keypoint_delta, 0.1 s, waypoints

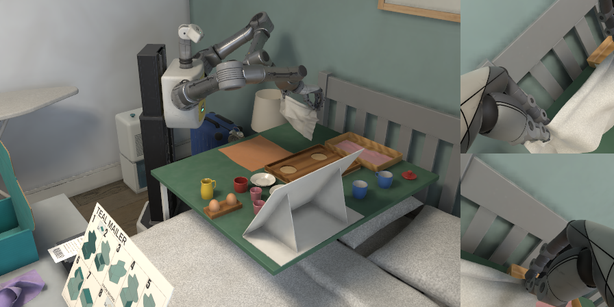R 379 779 1924, 30 95 11, 89 -32 34, 0, tips 18 48 132, 25 58 135, 6 59 134, -11 55 131. L 262 778 2077, 13 99 4, -94 13 -33, 0, tips 17 -44 136, 26 -55 136, 6 -55 137, -11 -52 132. Base. Camera 978, -1 47 88, 100 1 0

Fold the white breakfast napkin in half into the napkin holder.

R502491501504498501504498501t500505498i499495498m500498500r500501500 L504489503502500500502499500t502481494i497511496m500505497r500500500 B500500500
